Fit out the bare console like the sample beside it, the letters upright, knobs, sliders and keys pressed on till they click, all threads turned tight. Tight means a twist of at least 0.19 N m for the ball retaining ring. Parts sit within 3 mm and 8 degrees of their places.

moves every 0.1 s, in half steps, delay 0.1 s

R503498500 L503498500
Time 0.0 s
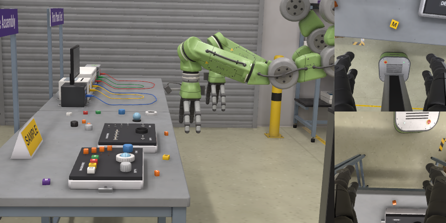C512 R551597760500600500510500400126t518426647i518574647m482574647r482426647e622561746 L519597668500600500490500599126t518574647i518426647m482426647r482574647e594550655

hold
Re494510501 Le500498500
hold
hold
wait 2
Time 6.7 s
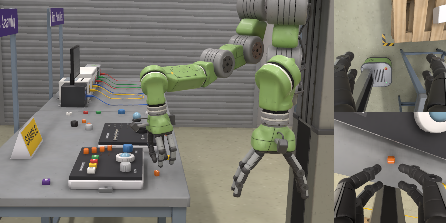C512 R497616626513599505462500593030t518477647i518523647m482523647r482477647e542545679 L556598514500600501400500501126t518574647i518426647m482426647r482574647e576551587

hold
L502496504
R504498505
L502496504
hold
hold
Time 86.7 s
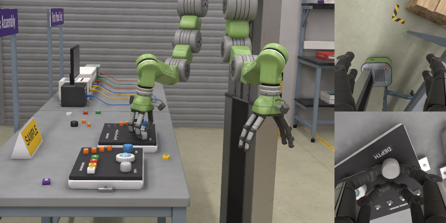C512 R474614700488599506456500410023t519482644i518521644m482504645r482496645e511563768 L574598610500600501406500467126t518574647i518426647m482426647r482574647e568550685

Ri500446458
hold
Rt499533482i500454472m500458465r500542465
R502490504t500512496i500481494m500483491r500517491
R502492504t500499500i500499500m500500501r500500501
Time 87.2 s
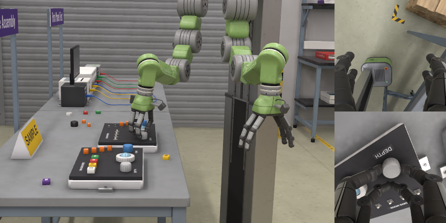C512 R474614700487599506456499410024t519482645i518522645m482505645r482496645e511563768 L574598610500600501406500467126t518574647i518426647m482426647r482574647e568550686

Rt501498500i500500499m500501500r500499500
Rt500498499i500500499m500501499r500499499
R500494503t500498499i500499499m500501499r500499499
R500490503i500499499m500501499r500499499
R500480503t500501500
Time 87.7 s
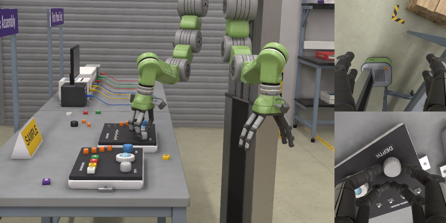C512 R474613701487599506455499410031t519479644i518526645m482508645r482493645e511563768 L574597610499600500406500467126t518574647i518426647m482426647r482574647e568550686

R498472506t500502500
R484468528500506500500t500503500
R466470554500514500500t500501501i500500501m500505501r500495501
R445480583500522500500t500498501m500511501r500488501
R429488604501528498500t500497501i500499501m500513501r500487501
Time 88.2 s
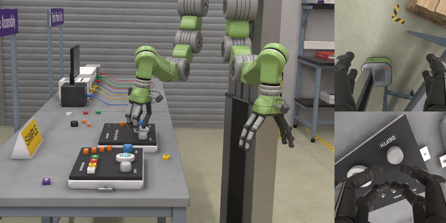C512 R470606708488599506450499414028t519481645i518526645m482511645r482490645e509563773 L574598610499600501406500467126t518574647i518426647m482426647r482574647e568550686

R425494614503530500500t500497502i500498501m500510501r500490501
R424496615502530501500i500497501
R424500615502530501500
R424500615502530501500t499499500
R425500614502530501500m500501500r500499500
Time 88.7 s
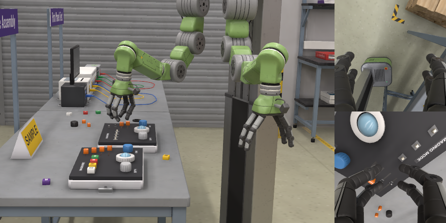C512 R450605736490599509429500430029t519478647i518523647m482522647r482478646e505566787 L574597610499600501406500467126t518574647i518426647m482426647r482574647e568550685

R425500614502530501500
R424500615503530500500
R424500615502530501500
R422504614500530500500
R426510612500530500500
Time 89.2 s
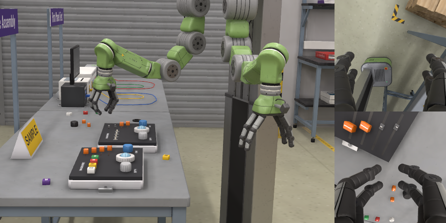C512 R430606765493599512413500451030t518477647i518523647m482523647r482477646e497566795 L574597610499600501406500467126t518574647i518426647m482426647r482574647e568550685

R434520601502526501500
R446532585502522501500
R461540561502518501500
R473542540500516503500
R488536521500510503500
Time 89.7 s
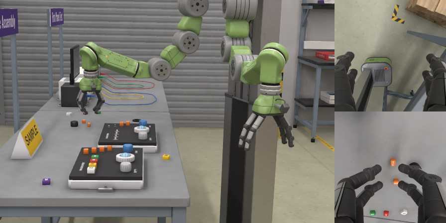C512 R416613787497599513405501470030t518477647i518523647m482523647r482477646e490567800 L574597610499600500406500467126t518574647i518426647m482426647r482574647e568550685

R496526509500506503500
R500514503
R502504501
R502500501500500500500
hold
